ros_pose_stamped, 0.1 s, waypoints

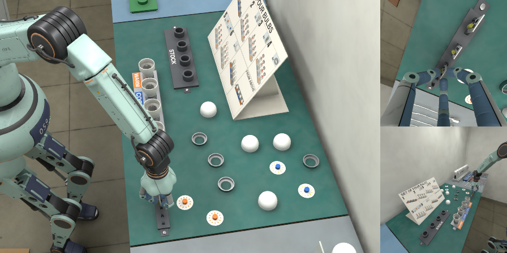R 497 -233 47, -1 0 -100, 96 29 -1, 15, tips 0 -16 146, 13 8 147, -13 8 147. Base. Camera 710 -908 1265, -11 61 -78, 99 15 -2
pose: {position: {x: 0.4973, y: -0.2333, z: 0.0466}, orientation: {x: -0.594, y: -0.804, z: 0.003, w: 0.003}}
gripper: {position: 0.0149}
thumb: {thumb_x: 0.0000, thumb_y: -0.0158, thumb_z: 0.1463}
index: {index_x: 0.0130, index_y: 0.0075, index_z: 0.1466}
middle: {middle_x: -0.0134, middle_y: 0.0079, middle_z: 0.1465}
base: {forward: 0.0000, left: 0.0000, turn_left: 0.000}

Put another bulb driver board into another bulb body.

pose: {position: {x: 0.4971, y: -0.2332, z: 0.0468}, orientation: {x: -0.593, y: -0.805, z: 0.007, w: 0.006}}
gripper: {position: 0.0152}
thumb: {thumb_x: 0.0000, thumb_y: -0.0159, thumb_z: 0.1473}
index: {index_x: 0.0121, index_y: 0.0079, index_z: 0.1461}
middle: {middle_x: -0.0126, middle_y: 0.0078, middle_z: 0.1461}
